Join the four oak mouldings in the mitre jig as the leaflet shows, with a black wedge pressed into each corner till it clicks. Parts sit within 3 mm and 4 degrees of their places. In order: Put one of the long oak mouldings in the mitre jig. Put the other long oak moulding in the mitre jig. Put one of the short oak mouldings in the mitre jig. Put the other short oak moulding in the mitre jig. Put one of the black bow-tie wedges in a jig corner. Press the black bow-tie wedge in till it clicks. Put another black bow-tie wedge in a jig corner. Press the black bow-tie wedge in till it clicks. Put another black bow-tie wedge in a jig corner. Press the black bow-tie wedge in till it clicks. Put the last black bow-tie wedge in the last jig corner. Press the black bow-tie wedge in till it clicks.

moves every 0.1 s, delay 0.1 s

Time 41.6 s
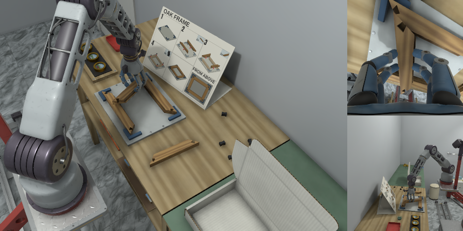C550 R456746506500600500578500437028t519479646i518523646m482522646r482478646e439614447

R484503529500525500500
R490508518500516500500
R495510509500507500500
hold
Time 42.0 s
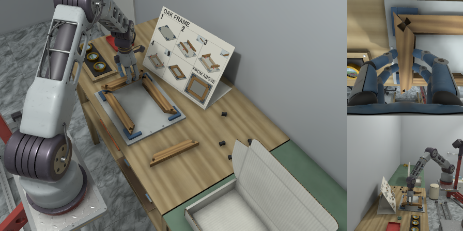C550 R450749516500600499555500417028t519479646i518523646m482522646r482478646e436620451

hold
R501500500501500500500
hold
hold
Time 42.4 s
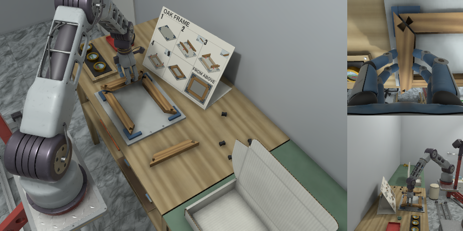C550 R450749516500600500555500416028t519479646i518523646m482522646r482478646e436620451

R501502500
R502506500
R501509501
R501508500
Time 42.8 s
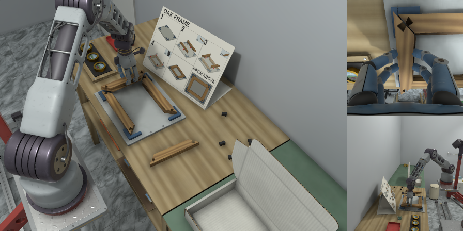C550 R450751517500600500555500416028t519479646i518523646m482522646r482478646e437621452

R501505498
R503503496
R502504496
R501506497
